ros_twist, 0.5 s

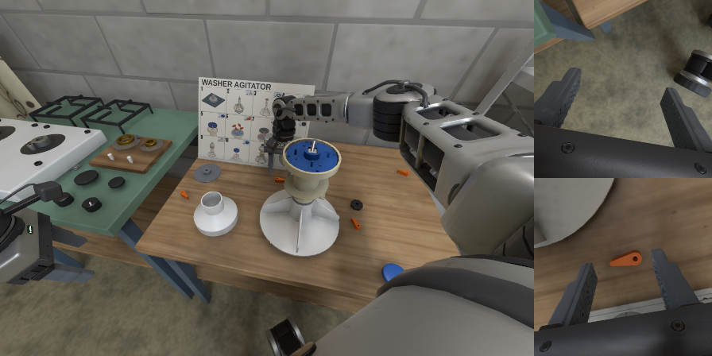R 529 -299 57, -15 11 -98, 64 77 -1, 54. L 421 216 132, 6 -25 -97, -97 -24 0, 78. Base. Camera 113 -37 514, 63 -32 -71, -45 -89 0

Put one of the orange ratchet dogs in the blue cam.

right_twist: {linear: {x: 0.002, y: -0.001, z: -0.005}, angular: {x: 0.00, y: 0.00, z: 0.01}}
right_gripper: {position: 0.054}
left_twist: {linear: {x: 0.000, y: 0.000, z: 0.000}, angular: {x: 0.00, y: 0.00, z: 0.00}}
left_gripper: {position: 0.078}
cmd_vel: {linear: {x: 0.000, y: 0.000}, angular: {z: 0.000}}
